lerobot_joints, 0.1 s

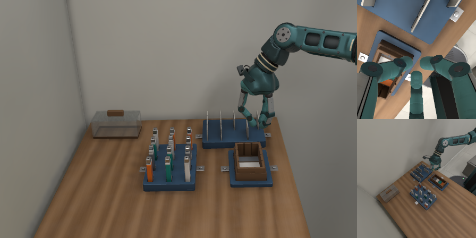R joints -9 14 75 27 -59 135, 504 110 94, 0 0 -100, -70 -72 0, 13, tips 0 -15 153, 13 7 152, -13 8 152. Torso joints 831. Base. Camera -269 1014 686, 70 -56 -44, -65 -76 -6
{"j1.pos": -9.1, "j2.pos": 14.2, "j3.pos": 75.3, "j4.pos": 26.7, "j5.pos": -58.5, "j6.pos": 135.5, "grip.pos": 9, "thumb_x.pos": 0.0, "thumb_y.pos": -15.3, "thumb_z.pos": 152.8, "index_x.pos": 12.5, "index_y.pos": 7.2, "index_z.pos": 151.9, "middle_x.pos": -13.2, "middle_y.pos": 7.6, "middle_z.pos": 151.9, "t1.pos": 830.6, "forward.pos": 0.0, "left.pos": 0.0, "turn_left.pos": 0.0}

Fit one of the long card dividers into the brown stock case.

{"j1.pos": -9.1, "j2.pos": 14.2, "j3.pos": 75.3, "j4.pos": 26.6, "j5.pos": -58.6, "j6.pos": 135.5, "grip.pos": 9, "thumb_x.pos": 0.0, "thumb_y.pos": -15.3, "thumb_z.pos": 152.8, "index_x.pos": 12.6, "index_y.pos": 7.8, "index_z.pos": 152.1, "middle_x.pos": -13.5, "middle_y.pos": 7.8, "middle_z.pos": 152.1, "t1.pos": 830.7, "forward.pos": 54.4, "left.pos": 0.1, "turn_left.pos": 0.2}
